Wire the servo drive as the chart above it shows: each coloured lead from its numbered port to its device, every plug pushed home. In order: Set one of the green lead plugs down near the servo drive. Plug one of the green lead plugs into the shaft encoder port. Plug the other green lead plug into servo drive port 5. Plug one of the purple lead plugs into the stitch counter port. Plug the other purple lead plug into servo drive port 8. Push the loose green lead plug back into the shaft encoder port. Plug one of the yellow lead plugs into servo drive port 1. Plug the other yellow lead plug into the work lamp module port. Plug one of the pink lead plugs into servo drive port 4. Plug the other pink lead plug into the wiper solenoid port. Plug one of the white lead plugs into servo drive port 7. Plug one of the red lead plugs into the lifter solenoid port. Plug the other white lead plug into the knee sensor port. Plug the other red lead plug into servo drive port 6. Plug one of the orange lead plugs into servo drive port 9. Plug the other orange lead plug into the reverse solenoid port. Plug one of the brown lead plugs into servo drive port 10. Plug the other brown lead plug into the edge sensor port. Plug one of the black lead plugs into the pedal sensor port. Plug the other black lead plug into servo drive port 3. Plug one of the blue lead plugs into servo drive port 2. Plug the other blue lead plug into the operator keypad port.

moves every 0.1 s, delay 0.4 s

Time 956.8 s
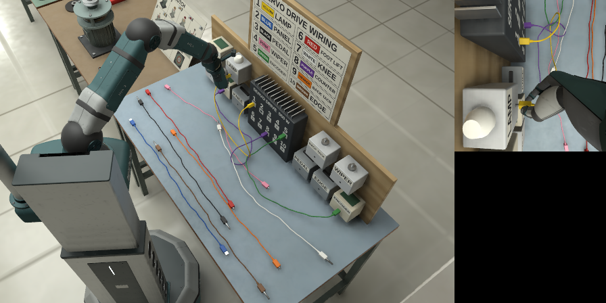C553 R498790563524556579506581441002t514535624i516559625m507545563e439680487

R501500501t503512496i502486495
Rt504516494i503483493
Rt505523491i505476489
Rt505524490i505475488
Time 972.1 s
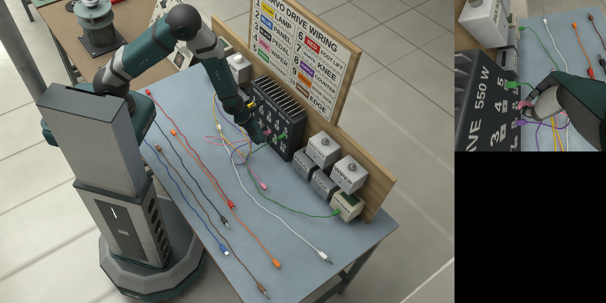C553 R536800496546565560520559421004t515534625i515561626m507545563e468669487

hold
hold
hold
hold
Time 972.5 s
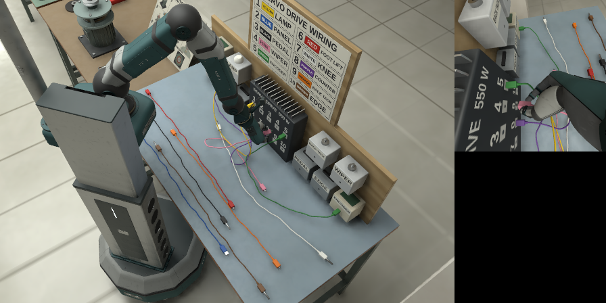C553 R536800496546565560520559421004t515534625i515561626m507545563e468669487

hold
hold
hold
hold
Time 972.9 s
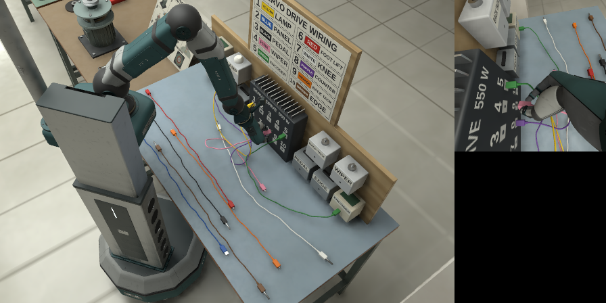C553 R536800496546565560520559421004t515534625i515561626m507545564e468669487

R504500502499497501500
R508499504497494503500
R509499506497494503500
R509499506498495502500
